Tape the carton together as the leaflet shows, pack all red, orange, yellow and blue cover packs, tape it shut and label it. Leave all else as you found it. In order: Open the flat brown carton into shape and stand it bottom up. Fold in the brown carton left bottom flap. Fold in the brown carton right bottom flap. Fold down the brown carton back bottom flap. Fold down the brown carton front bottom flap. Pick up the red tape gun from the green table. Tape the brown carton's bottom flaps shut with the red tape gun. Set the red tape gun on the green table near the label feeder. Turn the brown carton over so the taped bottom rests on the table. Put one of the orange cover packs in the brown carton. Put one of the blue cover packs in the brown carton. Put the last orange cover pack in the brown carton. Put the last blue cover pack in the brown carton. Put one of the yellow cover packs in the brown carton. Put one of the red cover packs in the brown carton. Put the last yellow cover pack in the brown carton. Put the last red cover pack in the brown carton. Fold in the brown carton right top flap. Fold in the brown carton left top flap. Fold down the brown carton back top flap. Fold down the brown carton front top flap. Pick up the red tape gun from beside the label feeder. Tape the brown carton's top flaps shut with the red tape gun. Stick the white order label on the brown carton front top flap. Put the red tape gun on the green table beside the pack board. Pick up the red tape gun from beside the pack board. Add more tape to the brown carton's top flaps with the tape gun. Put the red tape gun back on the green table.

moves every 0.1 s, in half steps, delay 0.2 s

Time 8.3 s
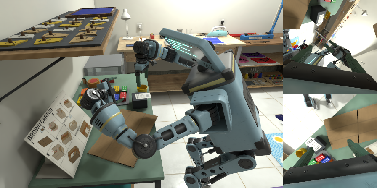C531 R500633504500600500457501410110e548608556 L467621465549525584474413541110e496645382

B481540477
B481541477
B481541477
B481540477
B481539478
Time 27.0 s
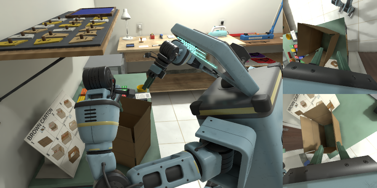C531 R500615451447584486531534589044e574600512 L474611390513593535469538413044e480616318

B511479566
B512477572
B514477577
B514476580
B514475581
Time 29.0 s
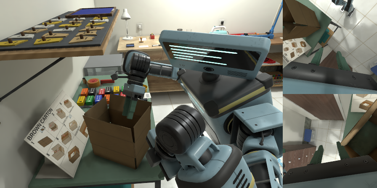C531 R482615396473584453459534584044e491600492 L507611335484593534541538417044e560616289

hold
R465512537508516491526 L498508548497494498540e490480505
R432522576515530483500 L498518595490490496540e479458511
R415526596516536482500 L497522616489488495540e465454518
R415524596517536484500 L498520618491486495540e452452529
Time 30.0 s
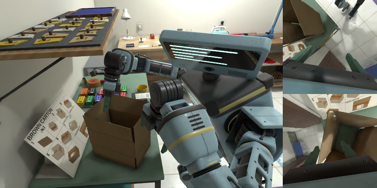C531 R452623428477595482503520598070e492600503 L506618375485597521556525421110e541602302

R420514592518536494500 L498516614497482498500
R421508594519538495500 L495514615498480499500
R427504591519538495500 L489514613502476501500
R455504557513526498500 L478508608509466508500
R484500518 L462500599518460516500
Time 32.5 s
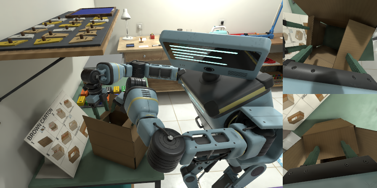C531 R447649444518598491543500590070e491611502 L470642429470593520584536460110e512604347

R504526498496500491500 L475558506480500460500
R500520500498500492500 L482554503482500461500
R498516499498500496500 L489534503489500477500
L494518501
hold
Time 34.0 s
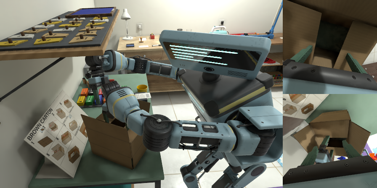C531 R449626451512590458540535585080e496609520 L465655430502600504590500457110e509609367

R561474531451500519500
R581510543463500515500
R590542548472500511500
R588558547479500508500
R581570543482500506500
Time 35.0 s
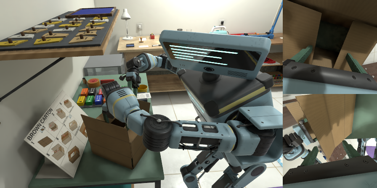C531 R488642472495556417527581552080e546621569 L465655430502600504590500457110e509609367

R477518446
R471506444e440532472
R473508448e443526470
R473516448e446526469
R475526449
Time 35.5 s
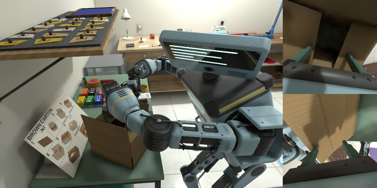C531 R484647460494554416526582551080e536628564 L464655430502600504590500457110e509609367

R474534454
R479542461
R483552471 L499496502503496499500
R489562484 L499464502510480499500
R495566492 L498428499519464500500
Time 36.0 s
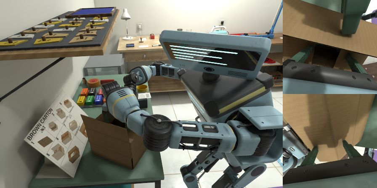C531 R478654449494553415525583550081e526635557 L464655430502600505591500458110e509609367

R498548496 L495414492523456500500
L495412490526454500500
L492412490525452497500
L489426477524452496500
L502452452524450499500
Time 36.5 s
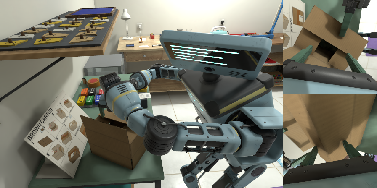C531 R477662447494552415525583549082e526638556 L463635428495597523600506495110e511602356

L516476425525446501500
L525498410528446501500
L527512418527452498500e549526375
L527534465515470498500e529528431
L524548517506490499500e505524484
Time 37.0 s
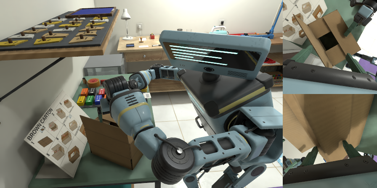C531 R477662447494553415525583550081e526638556 L467629409480589540591502542110e519605327

L524546548
L526526553500500500500
L527532552
L522536551
L514544553
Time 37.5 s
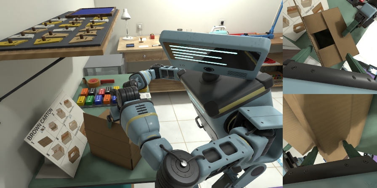C531 R477662447494553415525583550081e526638556 L474638418477588541588501547110e518609328

L506548551
L501550536
L496554521
L496554507
L497544498
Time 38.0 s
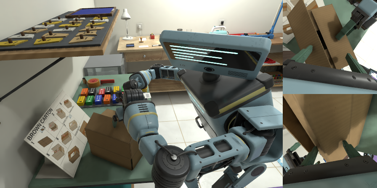C531 R477662448494553415526583550081e526638556 L476648428477588541588501547110e515613335

L497530493
hold
R501506503
hold
R500500507 L498514496
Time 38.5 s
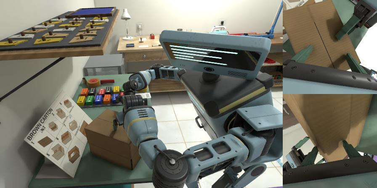C531 R477662447494553416526583550081e526638556 L476652428477587543588500547109e515616334

R501470524 L497482493
R503436544 L498442492
R504412547 L500414493
R505408538 L502408497
R503404525 L501406498
R501402517 L499412497e503446514
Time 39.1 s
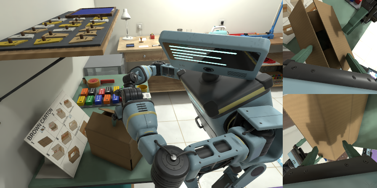C531 R478648455494554416526582551080e530630560 L476639427478588542588500547110e515608335

R501402514498498499500 L499446497
R502408513
R500444507 L500502500
hold
R500498500
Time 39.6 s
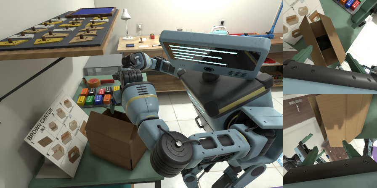C531 R478623460495554416526582551080e527624560 L476624426478588542589500546110e516600337

hold
hold
B500499501
B499497502
B498494503
B497491505
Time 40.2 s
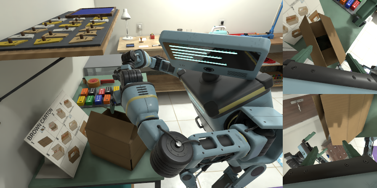C531 R478622460495554416526582551080e527624560 L476624426478588542589500546110e516601337

B497488507
B496486508
B495484509
B495482511
B495479513
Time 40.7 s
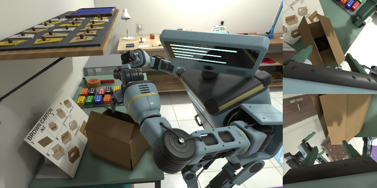C531 R478622463497554416525582551080e524624565 L477624430477588541587500548110e519601341

B494477513
B493475514
B492473516
B492471517
B492469518
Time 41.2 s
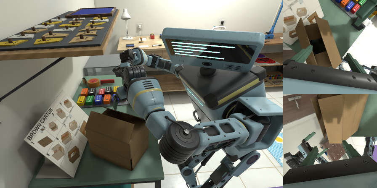C531 R478622470501554416522582553080e519624574 L478624436475588540585500553110e525601351

B491467519
B491466520
B491465521
B490464522
B490463522
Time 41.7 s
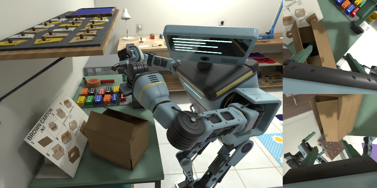C531 R477622479507554416519582554080e510624586 L480624446472588538581500559110e533601364

B490461522
B490460523
B489460523
B489459524
B489459524
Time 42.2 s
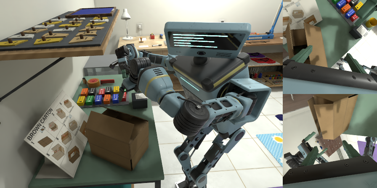C531 R475622490514554417514582555080e499624599 L481624457469588536576500565110e541601380

B489459524
B489459524
B489460523
B490460523
B490460523
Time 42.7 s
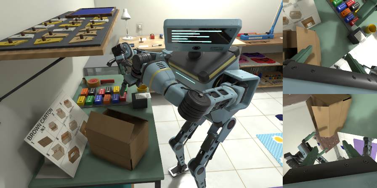C531 R472622502522554419509582556080e486624613 L481624469466588533570500572110e548601398

B490461523
B489462523
B490463522
B490464521
B491465520
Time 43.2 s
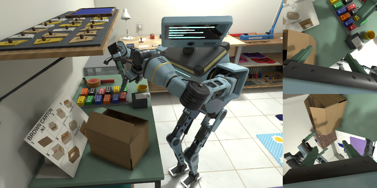C531 R469622512529554421504582557080e473624624 L480624480464588530563500578110e552601415

B491466520
B492468519
B492470518
B492472516
B492474515
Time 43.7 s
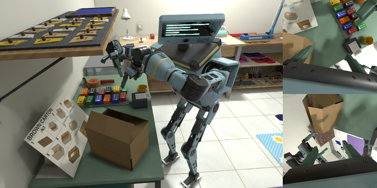C531 R465622521535554423500582557080e461624632 L478624490461588527557500582110e555601430

B493476514
B494478513
B495480512
B495482511
B496485509
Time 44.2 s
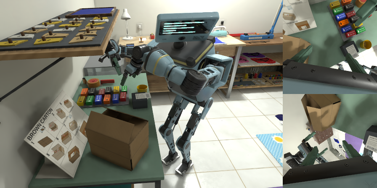C531 R461622528539554425497582557080e452624638 L477624498460588525553500585110e557601441

B497488507
B497490506
B498492505
B498494503
hold
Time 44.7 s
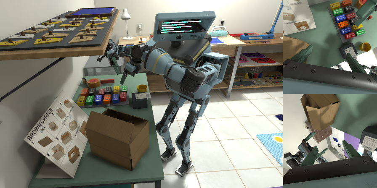C531 R459622531541554426495582557080e447624641 L475624501459588524550500587110e557601446

hold
hold
hold
hold
R498504508503500499480
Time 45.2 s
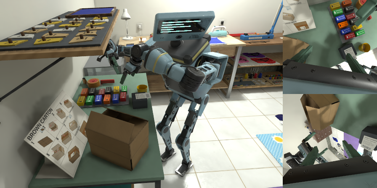C531 R459622531541554426495582557080e447624641 L475624502459588523550500587110e557601447

R481520542513500501500
R464540581525498501500
R454548601529498499500
R455548604529498499500
R453548603528500501500
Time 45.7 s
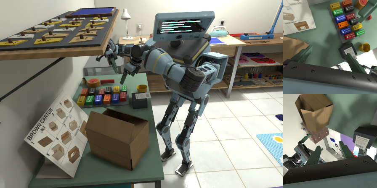C531 R454628543541562434494574566060e451622650 L475624502459588523550500587110e557601447

R454548601525500501500
R455550604524500503500
R455548604524500503500
R453548603524500503500
R454548601524500503500
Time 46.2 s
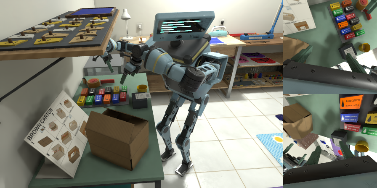C531 R441641571541576450494557582060e460617662 L475624502459588523550500587110e557601447

R453548603524500503500
R453546603524500503500
R453546603524502503500
R453546603524502503500
R453546603524502503500
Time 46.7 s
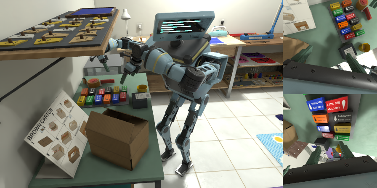C531 R429653598539586467493538592060e465614668 L475624502459588523550500587110e557601447

R453546603525500506500
R452548604526502507500
R452546604526502507500
R450546603529502506500
R455544597531502507500
